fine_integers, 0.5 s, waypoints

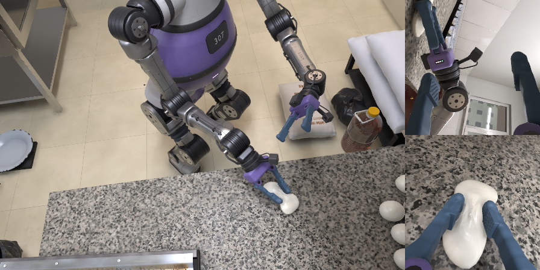R 633 -308 20, 85 -5 -53, -6 -100 0, 24. L 572 -165 130, 21 -98 2, 55 13 83, 97. Camera 764 -701 960, -41 37 -83, 77 63 -9
63339,-30787,1961,27175,-763,15138,2432,57188,-16484,12993,14398,6101,-3057,9700

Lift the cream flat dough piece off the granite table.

62960,-30615,5920,27749,850,15461,2332,57204,-16492,12987,14399,6101,-3057,9700
